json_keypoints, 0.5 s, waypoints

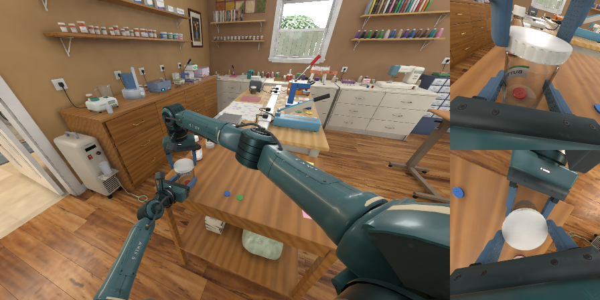R 621 -83 919, -1 1 -100, 19 98 0, 78. L 620 -84 841, 72 -67 -21, -68 -73 0, 70. Camera 110 -36 1311, 76 -34 -56, -41 -91 0
{"right": {"points": [621.8, -83.9, 1038.6, 611.7, -131.3, 918.4, 630.0, -35.1, 918.8]}, "left": {"points": [534.5, -4.1, 865.8, 589.5, -117.2, 841.2, 651.1, -51.2, 841.0]}}

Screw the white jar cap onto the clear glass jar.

{"right": {"points": [620.4, -84.2, 1032.4, 611.7, -123.6, 912.1, 627.3, -42.9, 912.6]}, "left": {"points": [534.4, -4.2, 866.2, 595.0, -111.4, 841.6, 645.4, -57.3, 841.5]}}
